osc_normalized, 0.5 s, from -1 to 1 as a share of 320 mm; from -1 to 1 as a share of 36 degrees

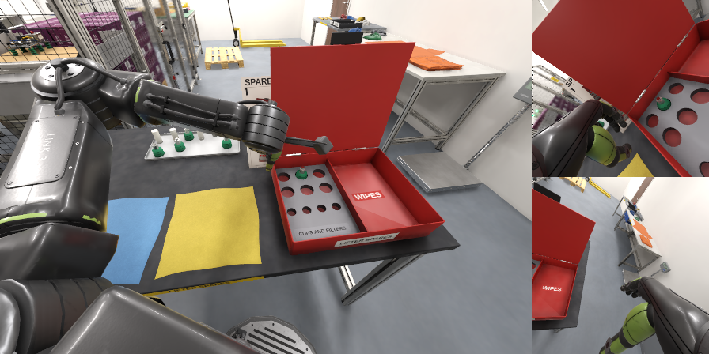R 454 -365 434, 0 0 -100, 100 0 0, 96, tips 15 -12 123, 21 106 124, 4 106 125, -13 107 122, -28 104 102. L 472 150 139, 11 15 -98, -97 -18 -14, 28, tips 15 -25 125, 24 -68 125, 6 -68 126, -10 -41 66, -21 -39 60. Base. Head 20 46. Camera 98 27 485, 65 24 -72, 34 -94 0

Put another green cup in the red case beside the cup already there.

[-0.001, 0.002, 0.001, 0.000, 0.000, 0.000, -1.00, 0.000, 0.000, 0.000, 0.000, 0.000, 0.000, 0.000, 0.000, 0.000, 0.000, 0.000, 0.000, 0.000, 0.000, 0.000, -0.032, 0.304, 0.001, 0.009, -0.041, -0.287, 0.41, 0.000, 0.000, 0.000, 0.000, 0.000, 0.000, 0.000, 0.000, 0.000, 0.000, 0.000, 0.000, 0.000, 0.000, 0.000, 0.000, 0.000, 0.000, 0.000, 0.000]
